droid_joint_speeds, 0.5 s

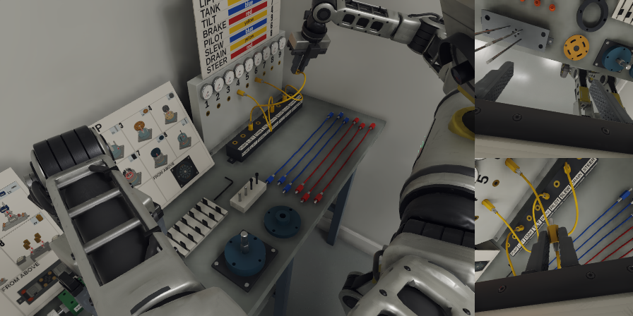R joints 85 64 -71 94 76 -90 -113, 517 -378 253, 31 -8 -95, -60 -79 -14, 15. L joints -16 118 21 100 117 -89 19, 386 406 317, 0 0 -100, 0 -100 0, 110. Torso joints 435. Base. Camera 117 502 735, 45 -60 -67, -82 -57 -4

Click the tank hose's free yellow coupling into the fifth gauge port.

[-0.18, -0.22, -0.06, -0.23, -0.31, 0.64, -0.85, 1.00, 0.00, 0.00, 0.00, 0.00, 0.00, 0.00, 0.00, 0.00, 0.000, 0.000, 0.000, 0.000]
